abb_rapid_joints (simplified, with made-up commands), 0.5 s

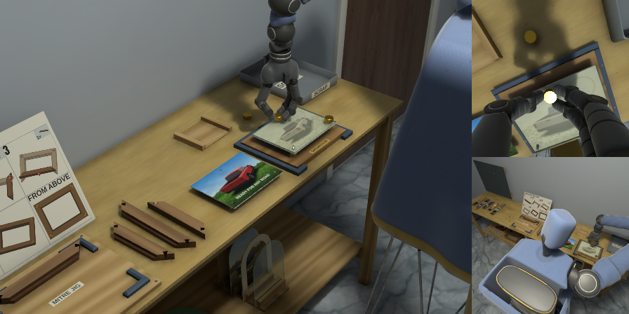R joints 112 34 -127 115 -61 6 -76, 682 -183 72, 0 0 -100, -45 -89 1, 14, tips 0 -22 176, 15 13 178, -15 14 178. Torso joints 650. Base. Camera -494 1402 1253, 53 -63 -56, -76 -65 0
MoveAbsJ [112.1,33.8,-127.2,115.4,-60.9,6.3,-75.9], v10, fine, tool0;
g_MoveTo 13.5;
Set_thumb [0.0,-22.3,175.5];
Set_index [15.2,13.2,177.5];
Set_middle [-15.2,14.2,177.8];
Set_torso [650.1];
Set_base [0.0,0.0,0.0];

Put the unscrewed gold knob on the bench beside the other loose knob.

MoveAbsJ [115.5,31.5,-132.3,115.7,-56.2,7.7,-131.2], v50, fine, tool0;
g_MoveTo 0.0;
Set_thumb [0.0,-10.8,171.2];
Set_index [15.2,2.7,173.4];
Set_middle [-15.2,3.9,173.1];
